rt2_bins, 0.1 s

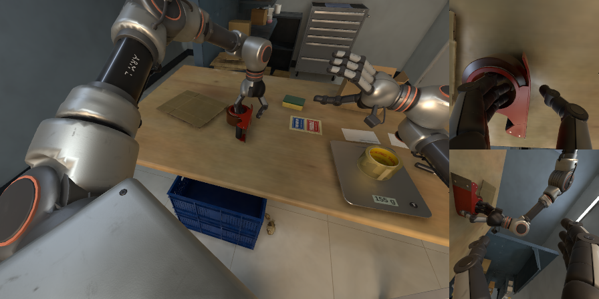R 636 151 271, -24 97 2, -42 -12 90, 121, tips 0 -70 145, 23 69 147, 0 69 147, -23 69 147. L 661 389 57, -1 0 -100, 40 -92 0, 51, tips 0 36 145, 23 -34 146, 0 -32 146, -23 -34 147. Base. Camera 111 53 495, 53 46 -71, 65 -76 0

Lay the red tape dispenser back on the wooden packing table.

0 128 128 128 128 128 128 9 128 128 128 128 128 128 128 128 128 128 128 128 129 127 129 128 128 128 154 128 128 128 128 129 128 128 128 128 128 128 128 128 128 128
